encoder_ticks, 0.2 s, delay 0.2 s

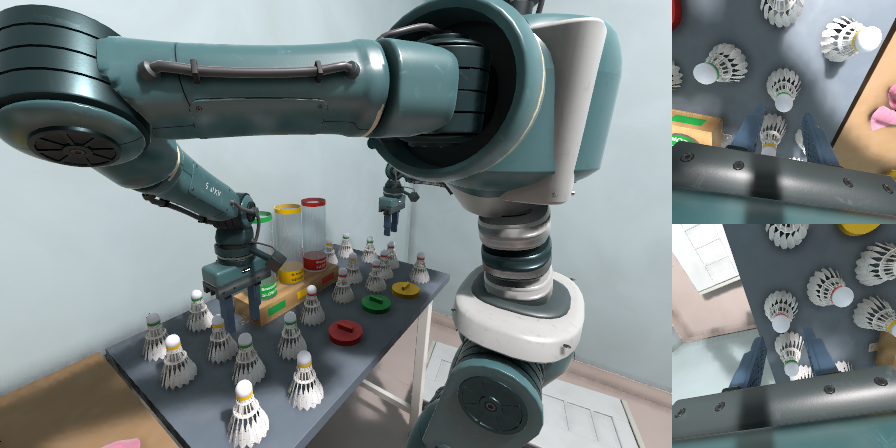R joints 16 55 -25 107 -123 94 -154, 395 -349 134, 1 1 -100, -4 100 1, 44. L joints 90 61 -123 116 -106 61 -120, 365 282 127, 1 1 -100, -1 100 1, 44. Torso joints 482. Base. Camera -77 565 461, 59 -76 -29, -79 -61 0
2234,2673,1768,3265,648,3121,296,44,3074,2746,649,3369,838,2741,679,44,482,0,0,2048

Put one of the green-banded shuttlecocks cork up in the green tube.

2233,2674,1769,3266,649,3121,297,44,3051,2729,645,3349,824,2724,689,44,482,0,0,2048
